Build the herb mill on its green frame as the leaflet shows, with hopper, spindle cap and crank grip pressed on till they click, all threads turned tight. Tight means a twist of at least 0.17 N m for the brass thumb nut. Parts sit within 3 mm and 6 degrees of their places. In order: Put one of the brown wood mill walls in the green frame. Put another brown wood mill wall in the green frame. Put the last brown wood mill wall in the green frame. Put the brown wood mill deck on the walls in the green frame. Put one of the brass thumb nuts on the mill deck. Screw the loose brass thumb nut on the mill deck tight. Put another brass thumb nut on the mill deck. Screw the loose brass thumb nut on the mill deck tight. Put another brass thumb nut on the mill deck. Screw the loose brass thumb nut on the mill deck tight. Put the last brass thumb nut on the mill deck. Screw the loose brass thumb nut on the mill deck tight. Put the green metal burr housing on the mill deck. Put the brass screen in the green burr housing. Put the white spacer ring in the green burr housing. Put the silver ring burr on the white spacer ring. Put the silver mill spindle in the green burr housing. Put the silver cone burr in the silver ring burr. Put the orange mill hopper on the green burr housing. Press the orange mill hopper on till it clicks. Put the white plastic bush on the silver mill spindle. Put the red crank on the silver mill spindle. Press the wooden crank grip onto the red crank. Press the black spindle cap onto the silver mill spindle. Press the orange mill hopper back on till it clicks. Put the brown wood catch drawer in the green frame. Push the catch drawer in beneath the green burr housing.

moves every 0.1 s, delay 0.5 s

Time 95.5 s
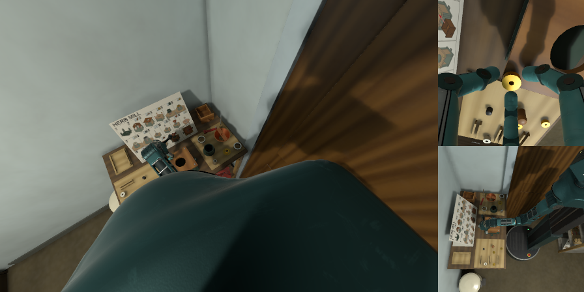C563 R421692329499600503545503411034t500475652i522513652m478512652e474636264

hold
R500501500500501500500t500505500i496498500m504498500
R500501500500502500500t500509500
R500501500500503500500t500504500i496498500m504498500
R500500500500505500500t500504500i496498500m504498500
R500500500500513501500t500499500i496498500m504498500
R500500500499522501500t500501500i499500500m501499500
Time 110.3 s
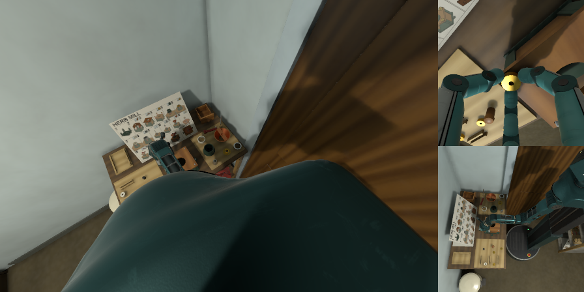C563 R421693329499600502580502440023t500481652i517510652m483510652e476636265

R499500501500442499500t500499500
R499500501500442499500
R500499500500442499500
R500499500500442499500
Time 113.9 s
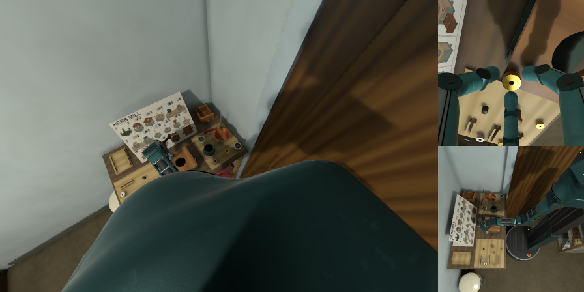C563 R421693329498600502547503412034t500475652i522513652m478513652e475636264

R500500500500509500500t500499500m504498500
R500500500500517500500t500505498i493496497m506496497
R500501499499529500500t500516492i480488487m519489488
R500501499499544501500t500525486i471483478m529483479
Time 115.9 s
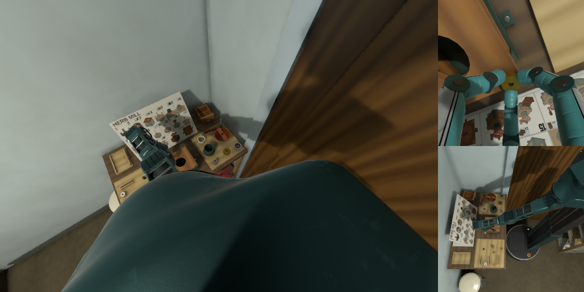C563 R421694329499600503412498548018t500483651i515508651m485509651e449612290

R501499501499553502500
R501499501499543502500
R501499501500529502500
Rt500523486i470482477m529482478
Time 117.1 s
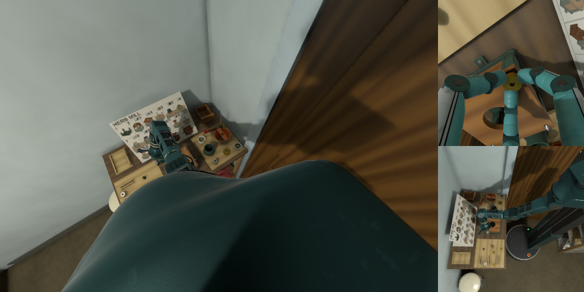C563 R421693329499600502546499589018t500485651i516509652m484509651e465622289

R500498501501493501500t500500499i501500499m498501500
R499498501501484501500t500500499i501501499m497501500
R499499501500471500500t500496499i504503499m496502500
R499500501501457499500t500494500i504502500m496502500
R499500500501448499500t500495501
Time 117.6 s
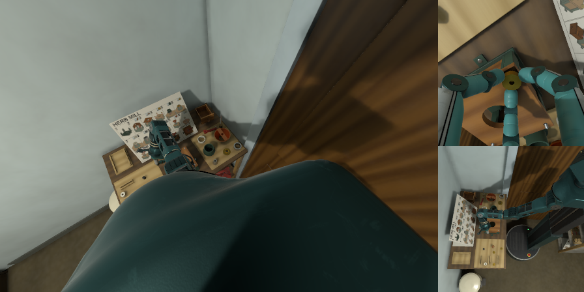C563 R421693329499600502545499589023t500481652i518510653m483510652e464622289

R499499499501444498500t500498501
R499499499501443498500
R500499499501443498500
R500500499501444498500
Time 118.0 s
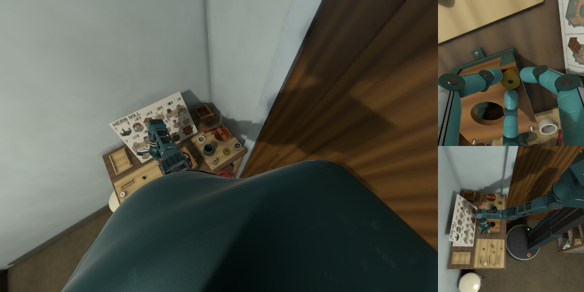C563 R421693330498600503509498600031t500476651i521512652m480512652e459617293

R499500500501444498500
R499500500501444499500
R500500499501444499500
R501500499501444498500
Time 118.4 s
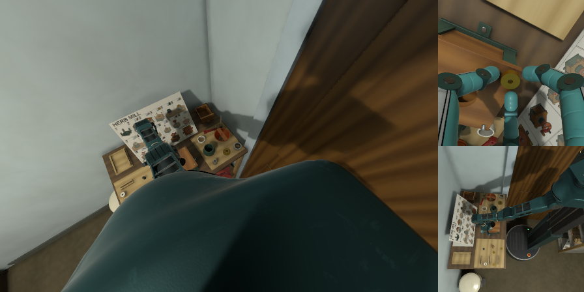C563 R421693329498600502435497576034t500474652i522513652m478513652e450610294

R500500499502443498500
R500500499502443499500
R501501499501444499500
R501500499501444499500
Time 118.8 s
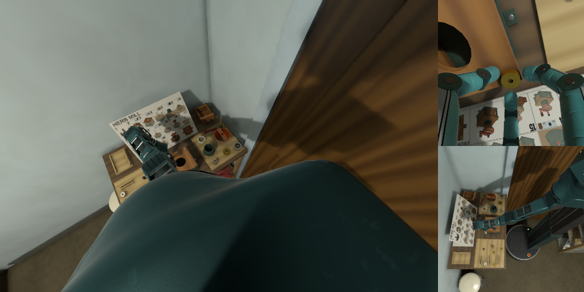C563 R421693329498600502401497517034t500474652i522513652m478513652e449614288

R500500499501444499500
R500500499502444499500
R501501500502444499500
R501501500501448499500
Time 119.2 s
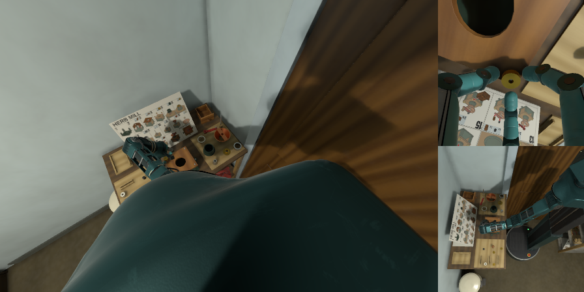C563 R421692329498600502419499441034t500474652i522513652m478513652e456625276

R501500501501456500500
R500500501501467500500
R500500500500478500500
R500500500500488500500
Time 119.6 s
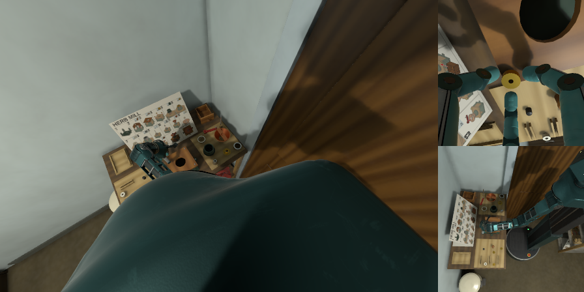C563 R421693329499600502495502400034t500474652i522513652m478513652e469634265

hold
hold
hold
R499489498t500498500i501501500m498501500
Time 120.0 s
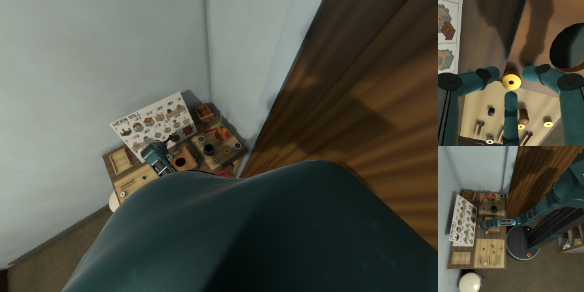C563 R421692329499600502544503410034t500474652i522513652m478513652e474636264

R497479495500502500500
R487478483499508500500
R477485470499514500500
R469490461499518500500
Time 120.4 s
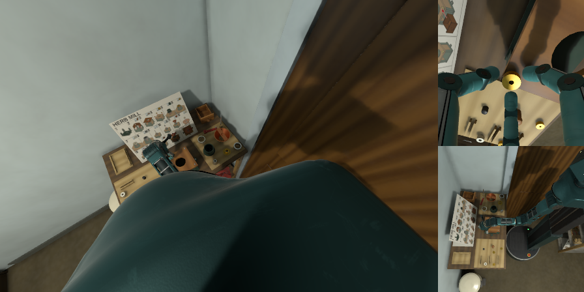C563 R421692329499600502547503412034t500474652i522513652m478513652e475636264

R467493458500519499500
R467495458499519499500
R467496458499520500500
R468496459499520500500
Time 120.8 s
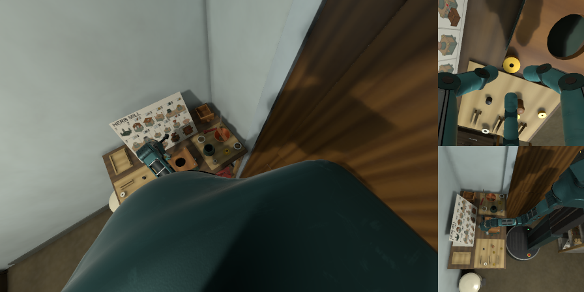C563 R418686325498600502541502409038t500473652i523513652m477514652e474636262

R467496459499520500500
R467495458499519500500
R467495458499519500500
R467496458499519500500
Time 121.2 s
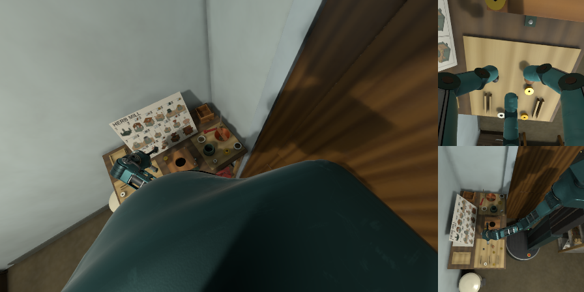C563 R403683306499600502512502401038t500472652i523513652m476514652e464634258

R468496460499519500500
R473499465499517500500
R478503471499514500500
R487510482499508500500
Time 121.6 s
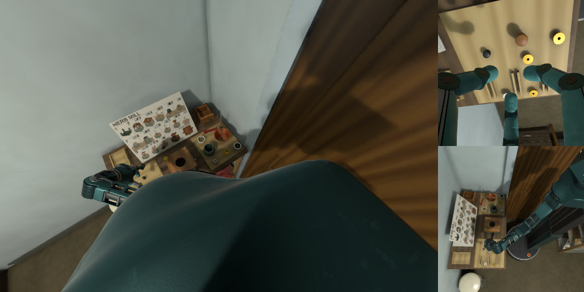C563 R390681289500600501484501401038t500472652i523513652m476514652e451629254

R494512492499504500500
R499509499
hold
hold
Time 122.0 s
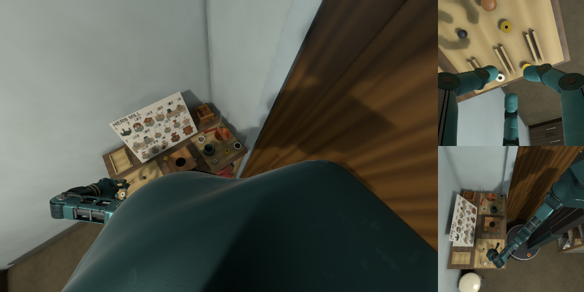C563 R380680275500600501463501407038t500472652i523513652m476514652e440622251

R500500500
R500501500
R500505500e501506500
R500512500e501513500
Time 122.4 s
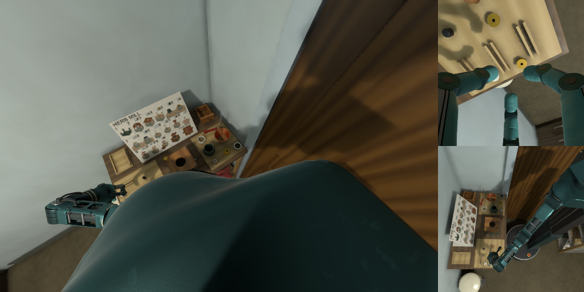C563 R377684272501600500458500409038t500472652i523513652m476514652e434618249

R500520500e501520500
R500526500e500522500
R500528500e499523500
R500525500e500523500
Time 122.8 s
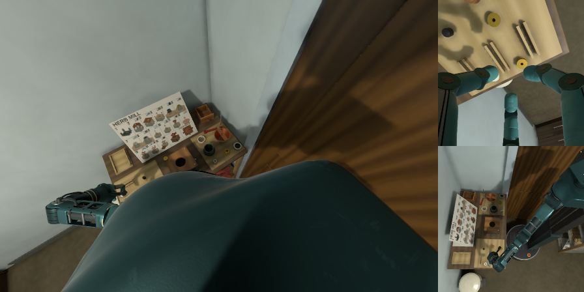C563 R377684272500600500458500409038t500472652i523513652m476514652e434618250

R500523500e500523500
R500522500e501523500
R500518500e501524500
R500509500e502517500
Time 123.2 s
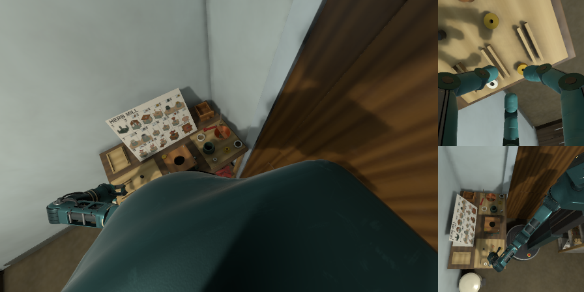C563 R377686272500600500458500409038t500472652i523513652m476514652e434617250

hold
hold
hold
hold
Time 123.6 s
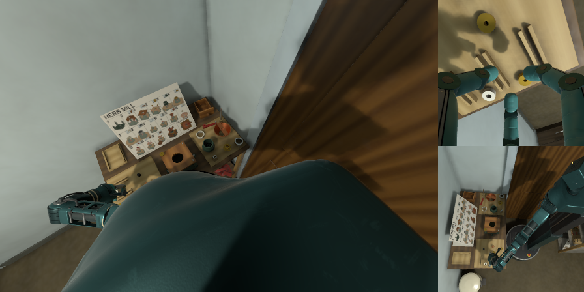C563 R377686272500600500458500409038t500472652i523513652m476514652e434616250

R499500500500496500500
R498499499500491500500
R498499498500486500500
R498498497500483500500
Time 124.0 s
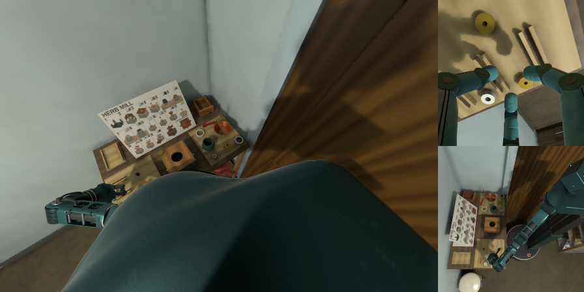C563 R377684272500600500458500409038t500472652i523513652m476514652e435618250

R498498496500481500500
R497497496500481500500
R497498497500481500500
R497498497500481501500
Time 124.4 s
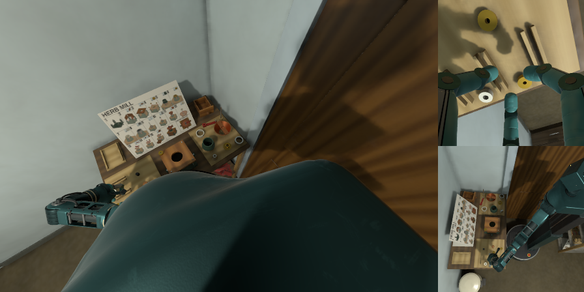C563 R376684272500600500468500405038t500472652i523513652m476514652e436619249

R497498497500480501500
R497498497500480500500
R497498497500480500500
R497498496500481500500
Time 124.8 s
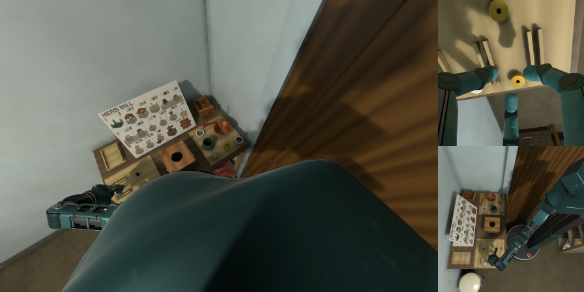C563 R375682270501600500494500400038t500472652i523513652m476514652e440622248

R497497496500481501500
R497497497500480501500
R497498497500480500500
R497498497500480500500
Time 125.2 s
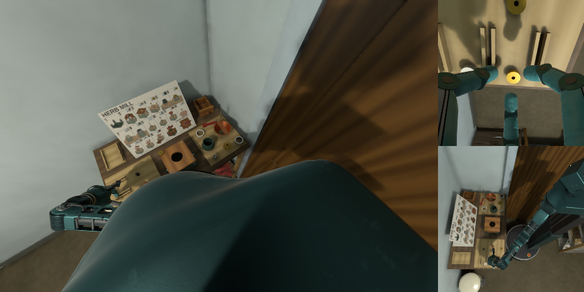C563 R374682269501600500519500402038t500472652i523513652m476514652e443625247

R497498497499481500500
R497497497499481500500
R497498497500481500500
R497498497500481501500
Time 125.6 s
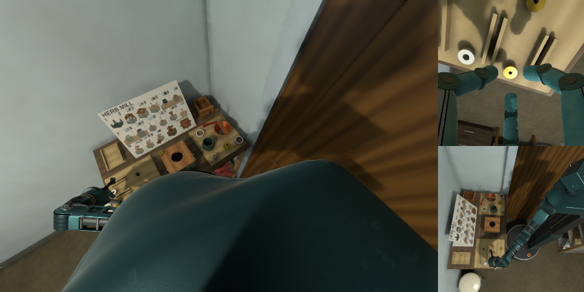C563 R373681267500600501549500413038t500472652i523513652m476514652e447627247

R498501497500483501500
R498505497500486500500
R499511498500491500500
R499513500500495500500
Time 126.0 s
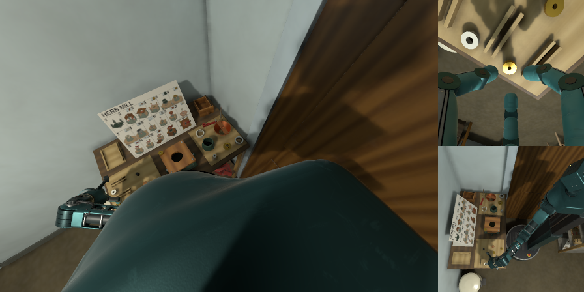C563 R371680266500600500571500429038t500472652i523513652m476514652e449629248

R500509500
R500504500
hold
hold
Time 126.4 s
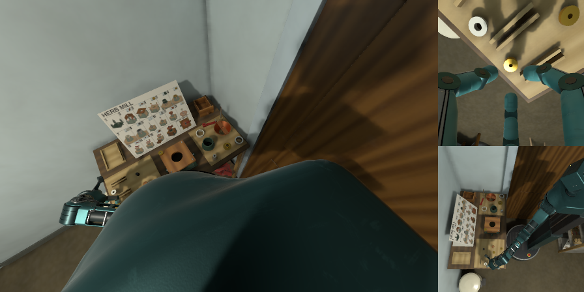C563 R370682265500600500583500445038t500472652i523513652m476514652e451629248

R501507500
R501514500
R502519500499500500500
R500518500
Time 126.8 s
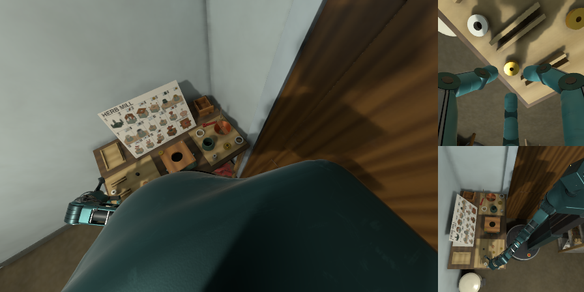C563 R370684265500600500584500446038t500472652i523513652m476514652e451630248

R500516500
R500512500
hold
hold
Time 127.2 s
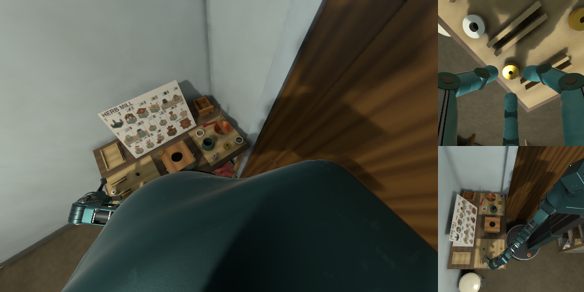C563 R371688265500600500584500446038t500472652i523513652m476514652e451630248

R500500500
hold
Rt500502500i498499500m501499500
Rt500508500i494496500m506496500
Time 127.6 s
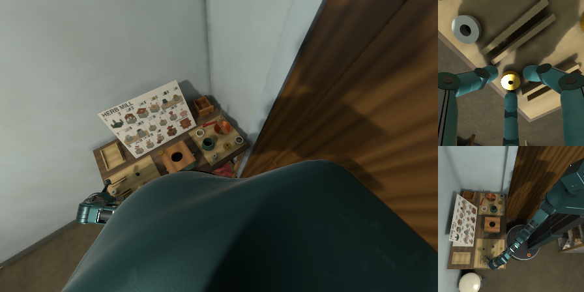C563 R371694265500600500584500446038t500472652i523513652m476514652e451630248

Rt500511500i491495500m509495500
Rt500501499i498499499m502499499
Rt500509497i488493495m512493495
Rt500515493i480489489m519489489
Rt500516493i480489489m520489489
hold
